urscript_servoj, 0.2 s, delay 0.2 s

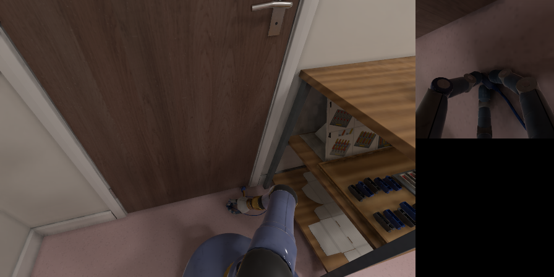R joints 47 110 11 53 55 42 28, 503 -142 19, 43 56 -71, -44 -56 -71, 13, tips 0 -13 147, 14 7 148, -13 7 148. Torso joints 80. Base. Head -15 44. Camera 20 130 1109, 70 -19 -69, -26 -97 0
servoj([0.8200, 1.9183, 0.1931, 0.9308, 0.9619, 0.7337, 0.4909])
rq_move(232)
set_thumb([0.000, -0.013, 0.147])
set_index([0.014, 0.007, 0.148])
set_middle([-0.013, 0.007, 0.148])
set_torso([0.080])
set_base([0.000, 0.000, 0.0000])
set_head([-0.2627, 0.7648])

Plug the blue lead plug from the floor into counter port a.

rq_move(255)
set_thumb([0.000, 0.004, 0.136])
set_index([-0.009, -0.006, 0.131])
set_middle([0.011, -0.006, 0.131])
